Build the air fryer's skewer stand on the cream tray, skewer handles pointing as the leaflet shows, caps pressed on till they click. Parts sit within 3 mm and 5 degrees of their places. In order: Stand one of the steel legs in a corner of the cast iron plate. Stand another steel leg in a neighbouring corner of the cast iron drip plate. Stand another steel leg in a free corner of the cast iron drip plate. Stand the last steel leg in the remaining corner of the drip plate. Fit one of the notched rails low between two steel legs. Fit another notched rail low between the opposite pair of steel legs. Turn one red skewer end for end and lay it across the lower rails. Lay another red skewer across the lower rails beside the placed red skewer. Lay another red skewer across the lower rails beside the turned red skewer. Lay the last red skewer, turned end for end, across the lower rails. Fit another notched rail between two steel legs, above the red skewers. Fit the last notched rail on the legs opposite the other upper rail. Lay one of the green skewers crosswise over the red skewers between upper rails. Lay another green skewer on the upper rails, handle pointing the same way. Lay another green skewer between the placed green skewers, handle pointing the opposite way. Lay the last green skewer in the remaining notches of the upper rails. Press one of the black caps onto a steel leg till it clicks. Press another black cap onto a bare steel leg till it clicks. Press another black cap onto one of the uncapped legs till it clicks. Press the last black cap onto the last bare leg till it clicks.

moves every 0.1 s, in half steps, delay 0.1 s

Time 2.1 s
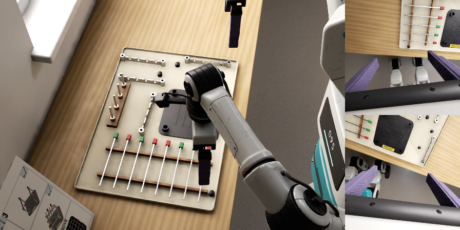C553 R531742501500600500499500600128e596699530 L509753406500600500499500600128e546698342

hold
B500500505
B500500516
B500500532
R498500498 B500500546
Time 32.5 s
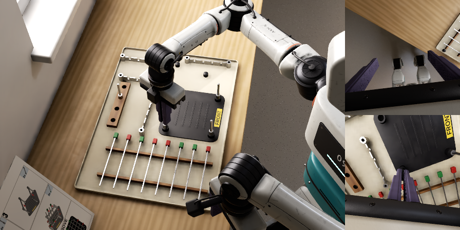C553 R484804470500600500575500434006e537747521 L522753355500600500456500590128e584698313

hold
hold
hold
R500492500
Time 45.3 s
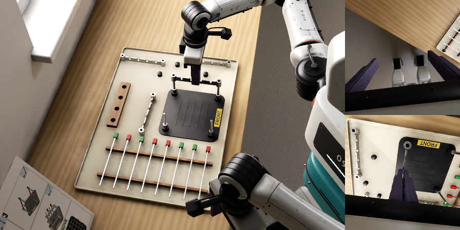C553 R508797500500600500480500402003e575737534 L522753355500600500456500590128e584699313

R500538500
R500540500
R500532500
R500522500
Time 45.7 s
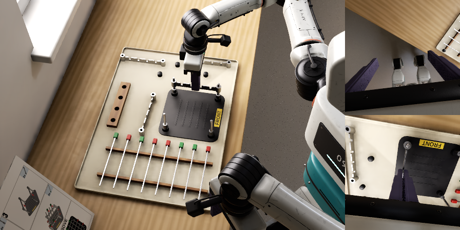C553 R508805500500600500480500402003e575737534 L522753355500600500456500590128e584699313

R500510500
hold
hold
R500500500500500500517
hold
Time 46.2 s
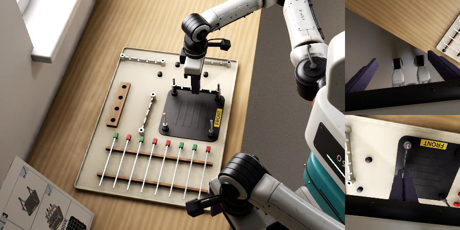C553 R508807500500600500480500402003e575736534 L522753355500600500456500590128e584699313

hold
hold
hold
hold
R500488500e498506500
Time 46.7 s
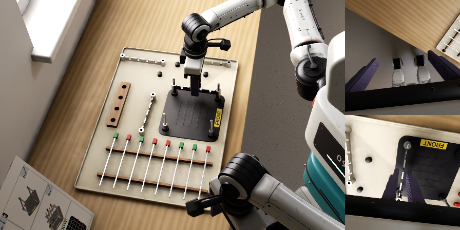C553 R508807500500600500480500402020e575736534 L522753355500600500456500590128e584699313

R502464502e500508500
R504456517
R511470538
R520490565
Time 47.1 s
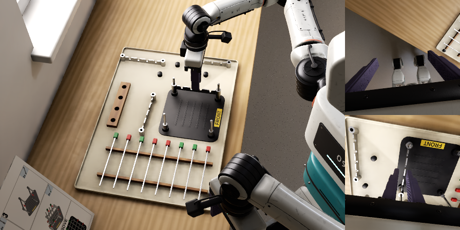C553 R509800504500600500480500402020e578737534 L522754355500600500456500590128e584699313

R529506594500498500500
R533520607e559500497
R533532607502498500500e551504496
R527534590502498500500e535502496
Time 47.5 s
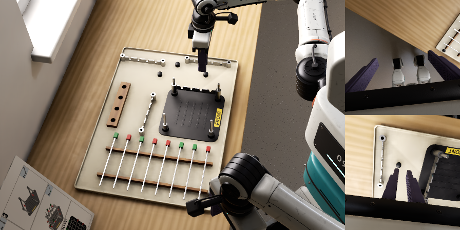C553 R515804526500600500482500402020e590736534 L522753355500600500456500590128e584698313

R520526563e523500497
R510516535e508504499
R504506515e500504500
Re498498500
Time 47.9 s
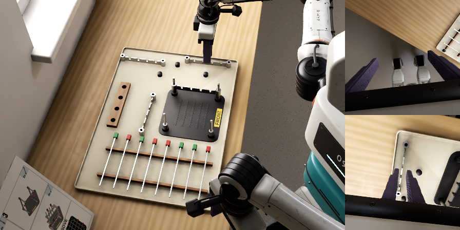C553 R518808536500600500482500402020e593737533 L522753355500600500456500590128e584699313

hold
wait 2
R500500500500500500494
hold
hold
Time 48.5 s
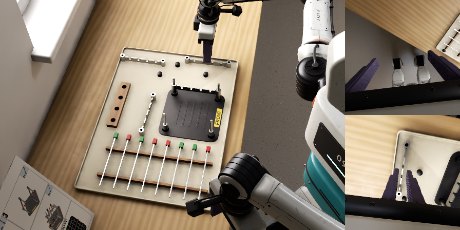C553 R518808535500600500482500402014e593737533 L522753355500600500456500590128e584699313

hold
R500502500
R500508500
R500516500
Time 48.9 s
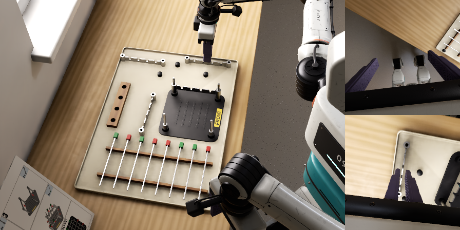C553 R518809536500600500482500402014e593737533 L522753355500600500456500590128e584699313

R500524500
R500528500
R500524500
R500516500
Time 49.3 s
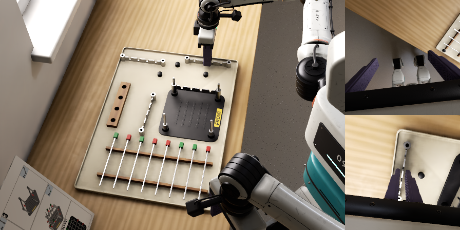C553 R518814536500600500482500402014e593737533 L522753355500600500456500590128e584699313

hold
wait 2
R502500500500500500486
hold
hold
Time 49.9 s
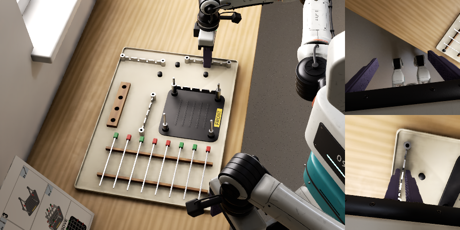C553 R519815536500600500482500402014e593737533 L522753355500600500456500590128e584699313

hold
hold
hold
R500488500
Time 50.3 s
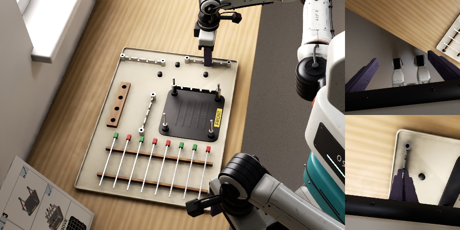C553 R519815535500600500482500402003e593737533 L522753355500600500456500590128e584699313

R500464500
R500434500e504494499
R498406498e498494500
R494402483
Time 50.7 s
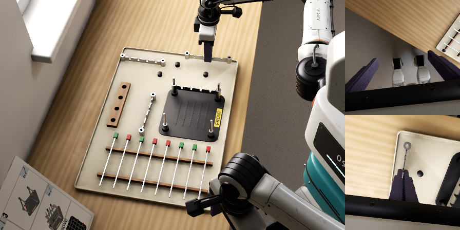C553 R519804535500600500482500402003e594736533 L522754355500600500456500590128e584698313

R489420456
R481450423
R473478392
R467496373e435504504
